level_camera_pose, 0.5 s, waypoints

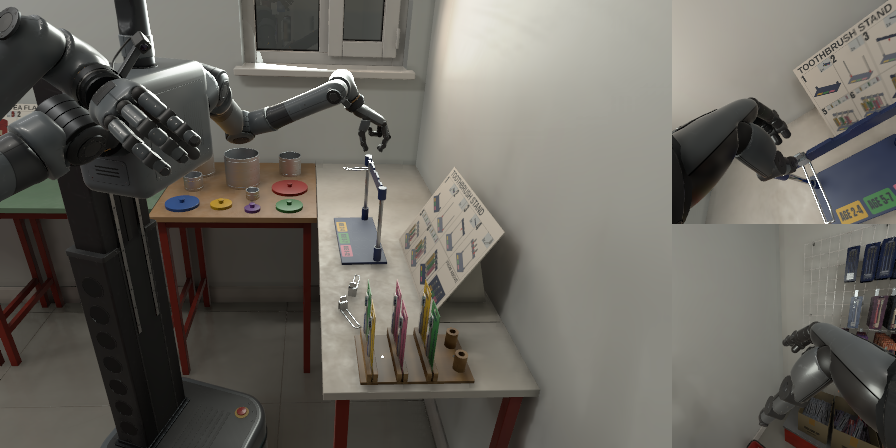R -181 196 561, 75 65 -11, 21 -39 -90, 96, tips 17 -13 122, 29 106 123, 6 107 125, -18 107 121. L 134 473 1428, 2 100 -5, -99 2 -12, 30, tips 17 -24 123, 26 -70 125, 6 -70 124, -13 -40 67. Base. Camera 772, 1 47 88, 100 -3 0
R455549390575565489521461410096t500500500i500500500m500500500r500500500 L533618607502600495401502488030t500500500i500500500m500500500r500500500 B500500500

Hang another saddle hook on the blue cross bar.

L539615578521598502410519538032t500501500m500499500r500500499
